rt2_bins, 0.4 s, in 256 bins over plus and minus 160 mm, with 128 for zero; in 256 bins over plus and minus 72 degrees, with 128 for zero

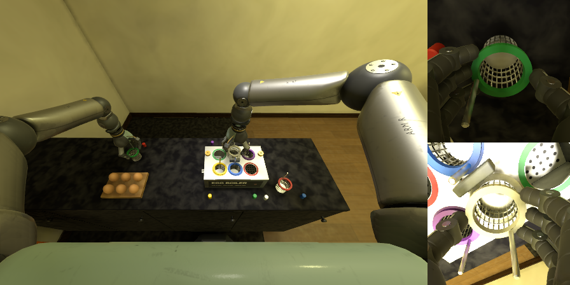R 544 -101 1039, 0 0 -100, 52 86 0, 61, tips 0 -43 145, 23 30 147, 0 36 146, -23 26 147. L 595 463 948, 0 -1 -100, -97 24 0, 60, tips 0 42 145, 23 -29 147, 0 -36 147, -23 -27 147. Base. Head 0 52. Camera 132 2 1613, 62 0 -79, 0 -100 0

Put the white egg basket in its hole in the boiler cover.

0 128 128 109 128 128 128 126 128 120 129 128 133 129 128 133 128 128 133 129 128 128 128 128 128 128 163 128 128 128 128 128 128 128 128 128 128 128 128 128 128 128 128 128
